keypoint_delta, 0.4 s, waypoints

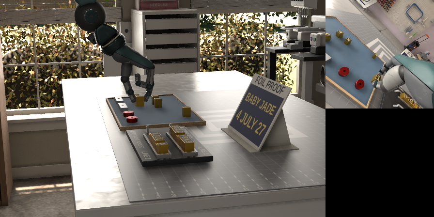R -66 268 1347, 0 100 0, 98 0 19, 5, tips 15 34 124, 16 63 125, 7 44 64. Base. Camera 348, 0 22 98, 100 2 0

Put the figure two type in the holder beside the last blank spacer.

R500500499505500501495500499t501512496i502488496m500500500 B441500500
